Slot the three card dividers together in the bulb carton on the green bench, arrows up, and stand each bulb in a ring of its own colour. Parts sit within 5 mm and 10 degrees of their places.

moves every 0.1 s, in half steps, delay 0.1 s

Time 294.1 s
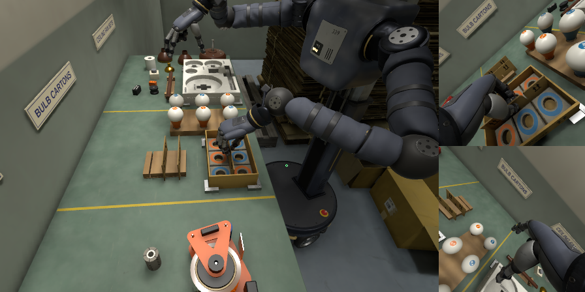C542 R477576455500600500406500466096t515488623i523606624m506606625r490541566l479539560e511567533 L514623386494600505600507494002t515464624i520446625m504448624r487451622l473450609e607582336

L498466500t500511500i500487500m500487501r500485500l499483500
L479452496t500508500m500488501r501488500l500488500
L457448493498500500500m500491501
L430466486r500494500l500494500
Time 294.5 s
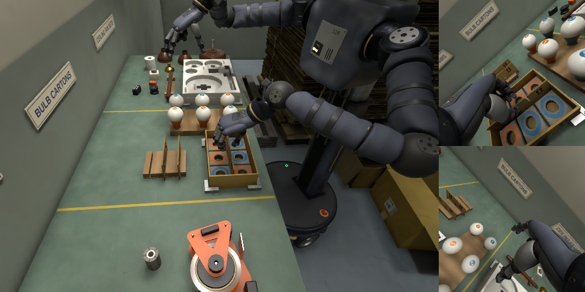C542 R477576455500600500406500466096t515488623i523606624m506606625r490541566l479539560e511567533 L512617386493600505600507494022t515473624i520435625m504436625r487438622l472435609e605580335

L409486482498500500500
L399496479496500502500i501499500m500499500
L399498479e431492534
L401498479496500502500
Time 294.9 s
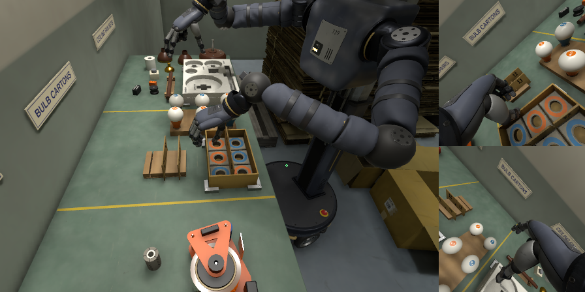C542 R477576455500600500406500466096t515488623i523606624m506606625r490541566l479539560e511567533 L494612382493600503600507494026t515474624i521433625m504433625r488432622l472430609e592579341

L403496481496500504500
L405500483496500504500
L416504483496500502500
L440514487496500502500
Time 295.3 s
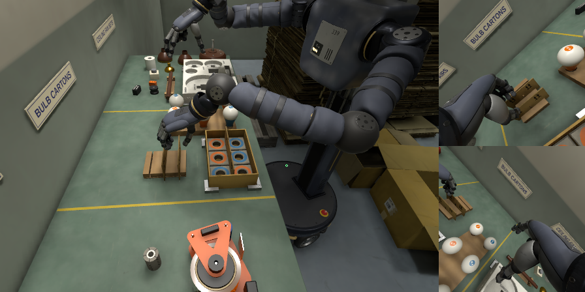C542 R477576455500600500406500466096t515488623i523606624m506606625r490541566l479539560e511567533 L473612378492600501599508493027t515474624i521432625m504432625r487432622l472430609e577576350

L467524492
L487518495
hold
hold
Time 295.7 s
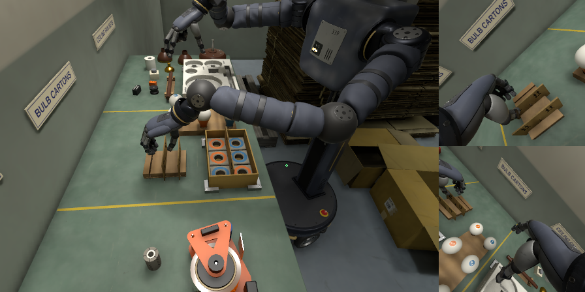C542 R477576455500600500406500466096t515488623i523606624m506606625r490541566l479539560e511567533 L464615376492600500599508493027t515474624i521432625m504432625r487432622l472430609e570576357

hold
hold
L500516500t500495500i500505500m500505500r500505500l500505500
L500532498
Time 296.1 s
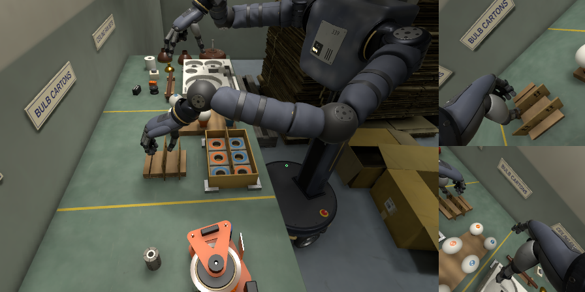C542 R477576455500600500406500466096t515488623i523606624m506606625r490541566l479539560e511567533 L464615376491600500599509493027t515474624i521432625m504432625r487432622l472430609e570576356

L500540498i500505500m500505500r500505500l500506500
L500536500t500496500i500506500m500505500r500505500l500506500
L500522500i500505500m500505500r500505500l500506500
Lt500497500i500506500m500505500r500505500l500506500
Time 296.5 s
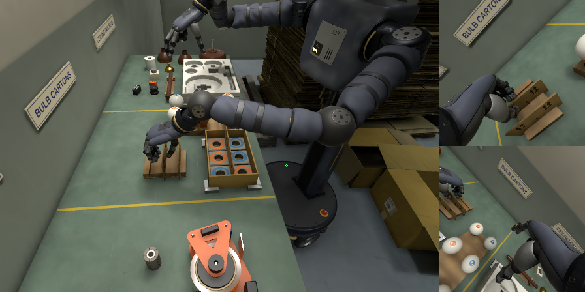C542 R477576455500600500406500466096t515488623i523606624m506606625r490541566l479539560e511567533 L464623375491600500599509493015t515469624i521438626m504438625r487438622l472437609e571580358

Lt500496500i500506500m500505500r500505500l501506500
Lt500496500i500506500m500505500r500505500l501506500
Lt500496500i500506500m500506500r500506500
Lt500496500
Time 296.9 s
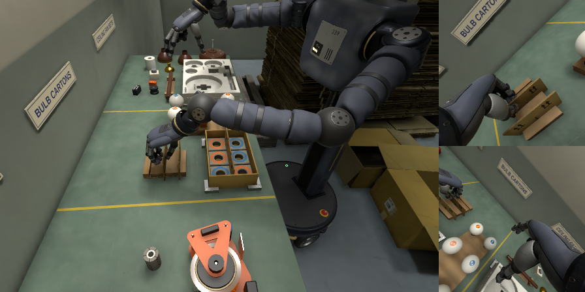C542 R477576455500600500406500466096t515488623i523606624m506606625r490541566l479539560e511567533 L464624375491600500599509493004t515464624i521446626m504445626r487445622l473445610e571580358

L500490502t500496499i499504498m500501499r500506500l500505500
L502474500t501488495i499508496m501501498
L500450500t502481492i499511495m501503497e499472490
L500432500t502480492i499512495r501504498
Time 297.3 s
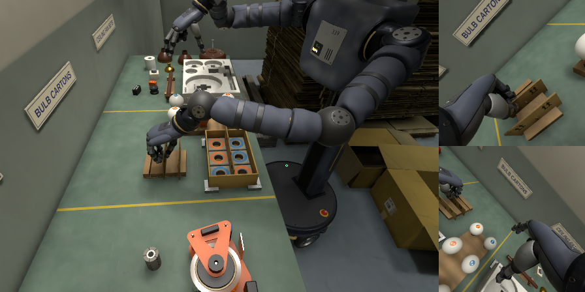C542 R477576455500600500406500466096t515488623i523606624m506606625r490541566l479539560e511567533 L464621376491600500599509493000t515462624i521447626m504448625r487451622l472450610e571579357

L508418501500502500500i498513495m500504499r501505498
L521412508500506500500
L531428511498520502500m500504498
L540460514496540502500
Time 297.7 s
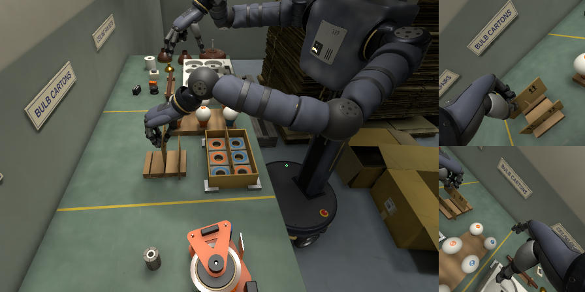C542 R477576455500600500406500466096t515488623i523606624m506606625r490541566l479539560e511567533 L466605376491600500599509491000t515461624i520447626m504449625r487453622l473451610e571572354

L548486517494554503500
L555496520494560505500
L561498521496560504500
L563498523496560504500
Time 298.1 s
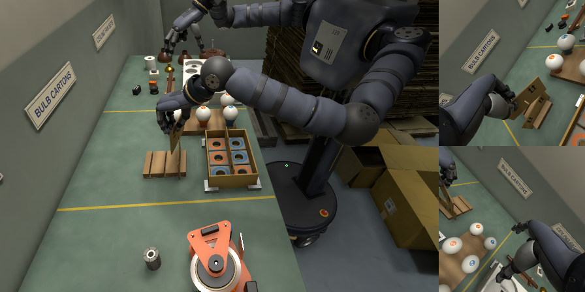C542 R477576455500600500406500466096t515488623i523606624m506606625r490541566l479539560e511567533 L476599380488599500589511456000t515461624i520447626m504450624r488453622l473451610e577572348

L563498523494560505500e528504481
L563498523494560503500
L563498523494560503500
L563498523494560503500
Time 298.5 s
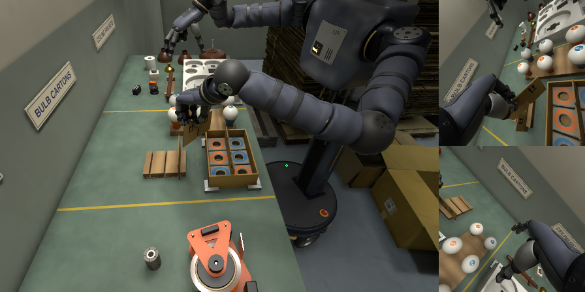C542 R477576455500600500406500466096t515488623i523606624m506606625r490541566l479539560e511567533 L489598385484599502561511422000t515461624i520447626m504450624r488453622l473451610e583573344

L563498523494560503500
L561498521496560502500
L553500520496558502500
L540502516494554503500
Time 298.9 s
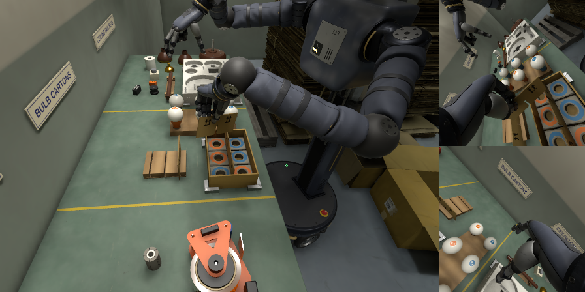C542 R477576455500600500406500466096t515488623i523606624m506606625r490541566l479539560e511567533 L503598390483598505521508403000t515461624i520447626m504450624r488453622l473451610e585575343

L532510512496542502500
L527520511
L523520507
L512510503t501482493i500514494m500502499r500501499
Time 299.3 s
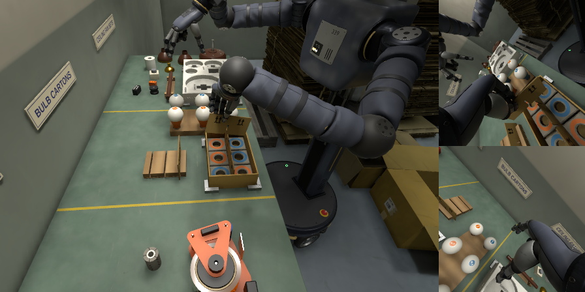C542 R476576455500600500406500466096t515488623i523606624m506606625r490541566l479539560e511567533 L510600393482598507492506400000t515461624i520447626m504450624r488453622l473451610e585576344

L502502500500500500500
hold
hold
L500500502i498512495r501504498
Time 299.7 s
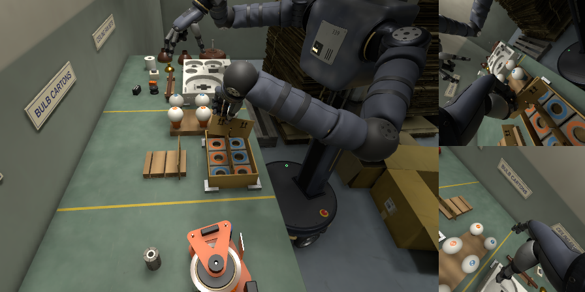C542 R477576455500600500406500466096t515488623i523606624m506606625r490541566l479539560e511567533 L512601393482598507492506400000t515461624i522448626m504449624r487452622l473451610e586577344

hold
L498504500502502498500
L496508500504502496500
L496512502
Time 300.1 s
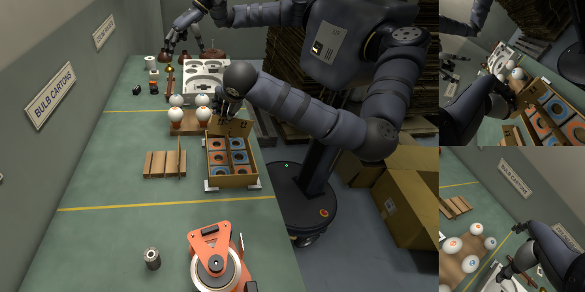C542 R477576455500600500406500466096t515488623i523606624m506606625r490541566l479539560e511567533 L512601393483598508492506401000t515461624i521448626m504449624r487452622l473451610e586577344

L500514500
L502520500e506502497
L502522500
L500520500502500500500
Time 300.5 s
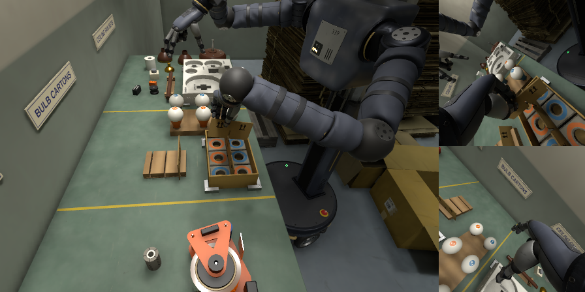C542 R477576455500600500406500466096t515488623i523606624m506606625r490541566l479539560e511567533 L511605393484598509491508401000t515461624i521448626m504449624r487452622l473451610e586578344

L498518498502498496500
L496514500501498490500
L496514500500500486500
L494516501500500486500
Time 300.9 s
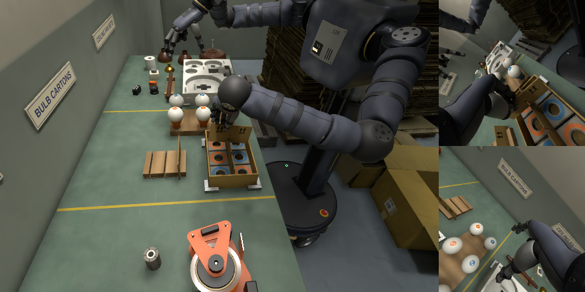C542 R477576455500600500406500466096t515488623i523606624m506606625r490541566l479539560e511567533 L511609393488599510493509401000t515461624i521448626m504449624r487452622l473451610e585579345

L494518499500500486500
L494520499501498490500
L494522501501500494500
L496524500
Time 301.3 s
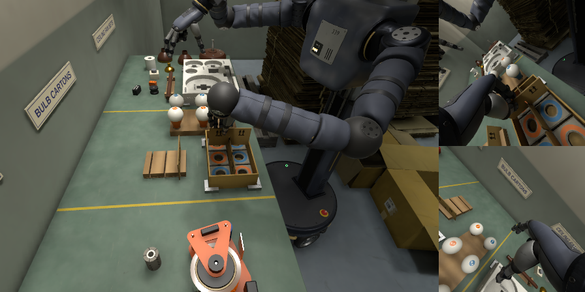C542 R477576455500600500406500466096t515488623i523606624m506606625r490541566l479539560e511567533 L510612393498599511494510401000t515461624i521448626m504449624r487452622l473451610e581580348

L498526500
L498528500
L500526500
L500516500
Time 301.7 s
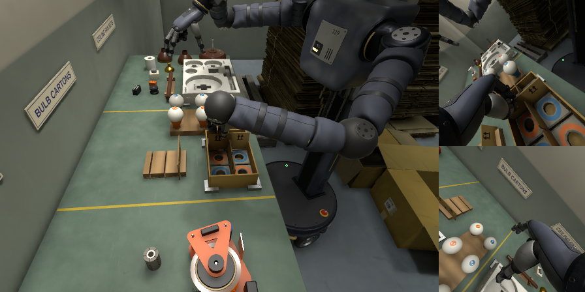C542 R477576455500600500406500466096t515488623i523606624m506606625r490541566l479539560e511567533 L509618393499599511494511401000t515461624i521448626m504449624r487452622l473451610e581582349

L500506500
hold
hold
L500508502496500498500
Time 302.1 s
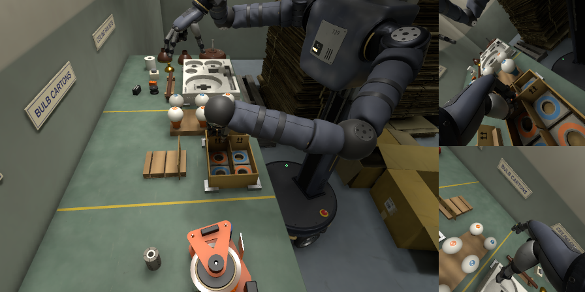C542 R477576455500600500406500466096t515488623i523606624m506606625r490541566l479539560e511567533 L509620393499599511494511401000t515461624i521448626m504449624r487452622l473451610e581583350

L498516502494502497500
L498520502
L498518500
L500512500
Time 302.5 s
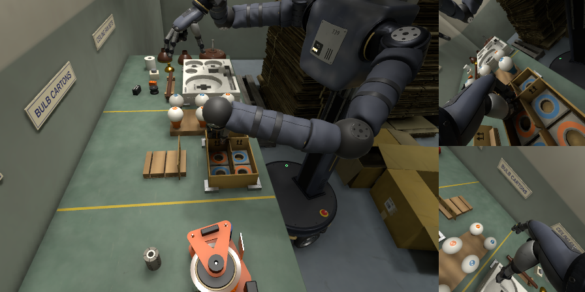C542 R477576455500600500406500466096t515488623i523606624m506606625r490541566l479539560e511567533 L509623394500600508493508401000t515461624i521448626m504449624r487452622l473451610e580583351

hold
L500506500500500498500
hold
hold
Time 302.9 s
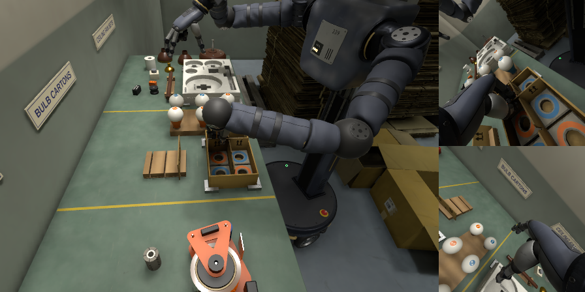C542 R477576455500600500406500466096t515488623i523606624m506606625r490541566l479539560e511567533 L509623394501600508493508401000t515461624i521448626m504449624r487452622l473451610e580583351

Lt500486495i499510496m500502499r501503499
L500504500t500495499i500503499m500501500r500501500
Lt500501500i500499500m500499500r500499500l500499500
L500502500t500502500i500498500m500498500r500498500l500497500
L500486500t500503500i500497500m500496500r500496500l500496500
L498466498500498500500t500504500i500496500m500495500r500495500l500495500
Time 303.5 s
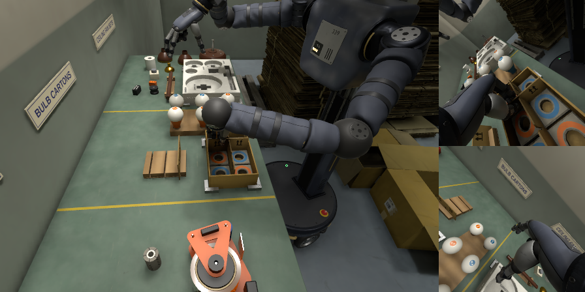C542 R477576455500600500406500466096t515488623i523606624m506606625r490541566l479539560e511567533 L509623394501600508493508401002t515464624i521446626m504448624r487451622l473449609e579583351

L489452495500490502500t500512500i500485500m500487501r500486500l500485500
L481452490500478500500t500509500i500488500m500488501r500481501e501474488
L472468485500462500500r501487500l500491500
L466486482500448500500m500496500l500493500
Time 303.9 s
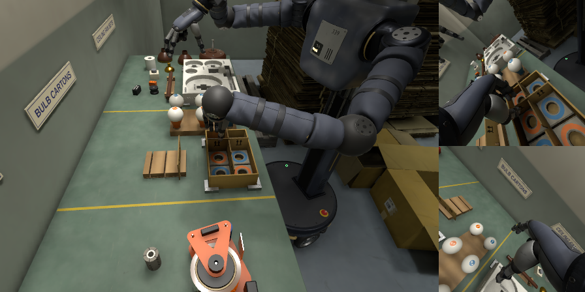C542 R477576455500600500406500466096t515488623i523606624m506606625r490541566l479539560e511567533 L506614392500600508504508400025t515473624i521433626m504435625r487434623l473435610e579580350

L463496480500444500500
L461498478500442502500
L460498480500442502500
L458498481500442502500
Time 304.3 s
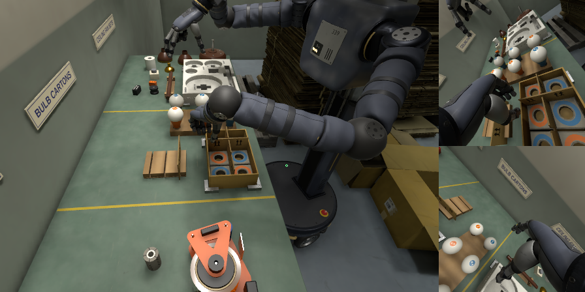C542 R477576455500600500406500466096t515488623i523606624m506606625r490541566l479539560e511567533 L498613388497600507545508411027t515474624i521432626m504432625r488431622l473430610e583579347

L458496481500444502500
L460496480500444502500e505488491
L460496480500442500500
L460498480500442500500
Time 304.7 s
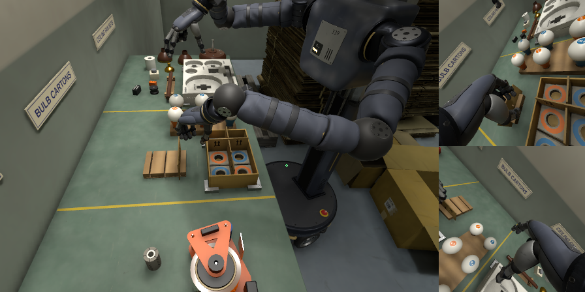C542 R477576455500600500406500466096t515488623i523606624m506606625r490541566l479539560e511567533 L488612383493600505578508438027t515474624i521432626m504432625r488431622l473430610e585578345

L462498482500442502500
L464498484498444502500
L470500487500446500500
L477504491500452500500
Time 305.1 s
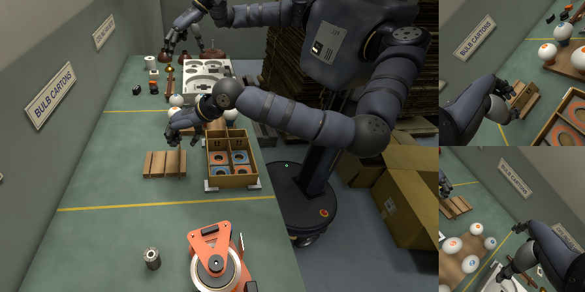C542 R477576455500600500406500466096t515488623i523606624m506606625r490541566l479539560e511567533 L480612379492600501597509475027t515474624i521432626m504432625r488431622l473430610e583576346

L479514490500470500500
L481522490
L487518491
hold
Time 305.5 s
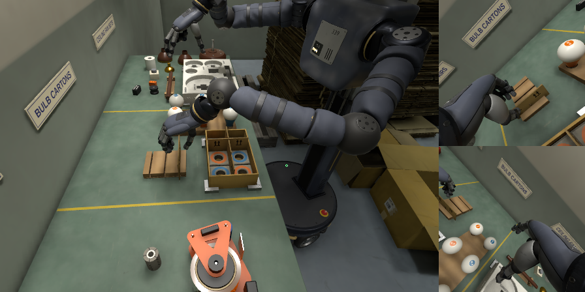C542 R477576455500600500406500466096t515488623i523606624m506606625r490541566l479539560e511567533 L476615377492600500599508493027t515474624i521432626m504432625r488431622l473430610e580577348

hold
hold
hold
L500516500t500496500i500506499m500504500r500505500l500504500
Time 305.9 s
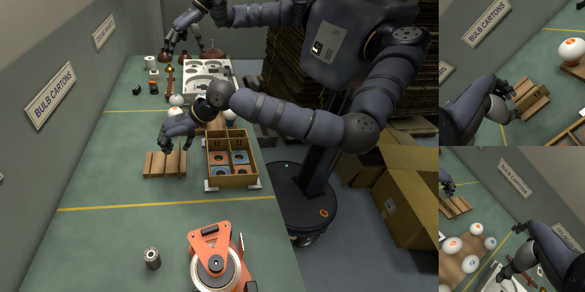C542 R477576455500600500406500466096t515488623i523606624m506606625r490541566l479539560e511567533 L476615377492600500599508493027t515474624i521432626m504432625r488431622l473430610e579578349

L500532500i500507499m500505500r500506500l500505500
L500540500t500496500i500506500m500505500r500506500l500505500
L500536500498500502500t500496500i500504500m500505500r500506500l500506500
L500522500i500505500m500505500r500506500l500506500
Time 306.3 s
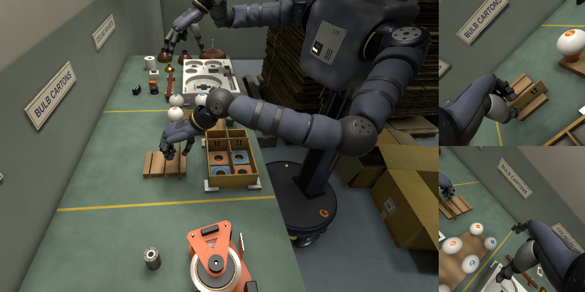C542 R477576455500600500406500466096t515488623i523606624m506606625r490541566l479539560e511567533 L475622377492600500599508493017t515470624i521439626m504437625r488438622l472435610e580580349

L500506500t500497500i500505500m500505500r500506499l500506500
Lt500496500i500505500m500505500r500506499l500506500
Lt500496500i500505500m500505500r500506500l500506500
Lt500496500i500506500m500505500l500505499
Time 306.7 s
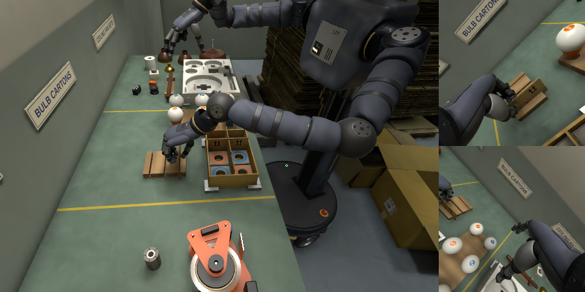C542 R477576455500600500406500466096t515488623i523606624m506606625r490541566l479539560e511567533 L475623377491600500599509493007t515466624i521445626m504444625r488446621l472443610e580582350

Lt500496500m500505500
Lt500499500i499502499m500501500r500502500l500502500
Lt500492497i499506497m500501499r500504500l500504500
L500498500t501484494i499510496m500502498
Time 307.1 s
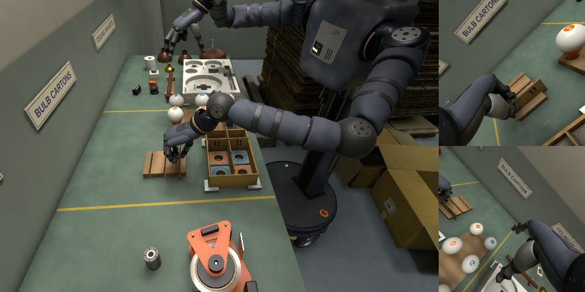C542 R477576455500600500406500466096t515488623i523606624m506606625r490541566l479539560e511567533 L475623377491600500599509493001t515464625i521448626m504448625r488449622l472447609e580582350

Lt502479492i499512495m500504498
L500494500t502481493i498513495r500504498
L502480500i498514494m501504498
L502460500r501504498
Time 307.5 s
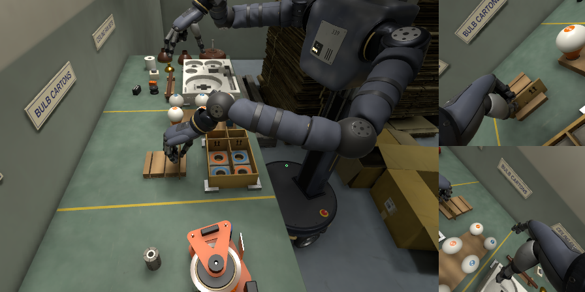C542 R477576455500600500406500466096t515488623i523606624m506606625r490541566l479539560e511567533 L475623377491600500599509493000t515461624i520447626m504449624r487452622l472451609e580581350

L500438500t502481492e493468493
L502422502e493460491
L514414500500506500500
L526422499500516500500
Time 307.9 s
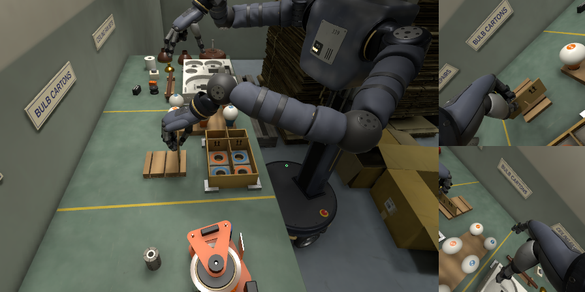C542 R477576455500600500406500466096t515488623i523606624m506606625r490541566l479539560e511567533 L476609377491600500599509492000t516461624i520448626m505449624r488453622l472451609e579576348

L532450498496534502500
L534478500494552503500
L540494497494558503500
L546498497496558504500
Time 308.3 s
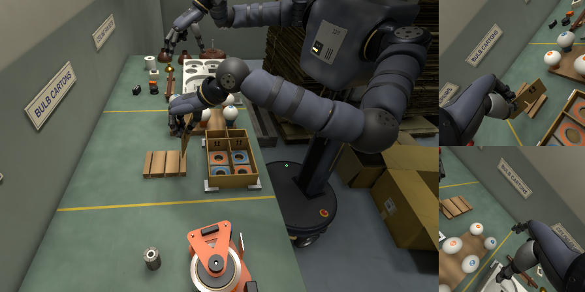C542 R477576455500600500406500466096t515488623i523606624m506606625r490541566l479539560e511567533 L483599377489599499593510464000t516461624i520448626m505449624r488453622l472451609e583571344

L548498501496560504500
L550496500494560505500
L550498498494558505500
L548498499494558505500
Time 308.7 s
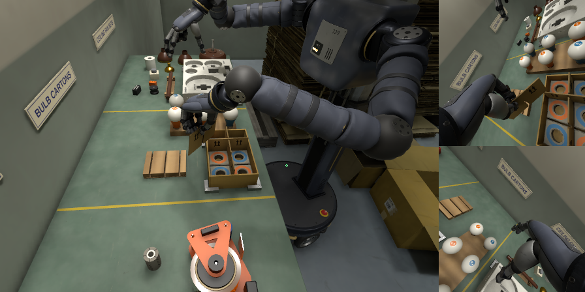C542 R477576455500600500406500466096t515488623i523606624m506606625r490541566l479539560e511567533 L493599377485599501568511428000t516461624i520448626m505449624r488453622l472451609e589573341

L548498499494560505500
L548498499494560503500
L546498497494558503500e496490498
L540498497493558505500
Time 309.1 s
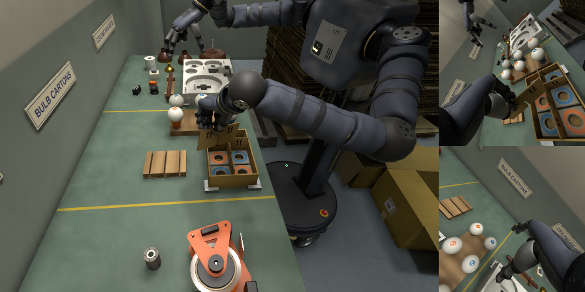C542 R477576455500600500406500466096t515488623i523606624m506606625r490541566l479539560e511567533 L504598377483598505530510405000t516461624i520448626m505449624r488453622l472451609e591574340

L532500498494556505500
L524504501496548502500
L524516499496528500500
L524522499
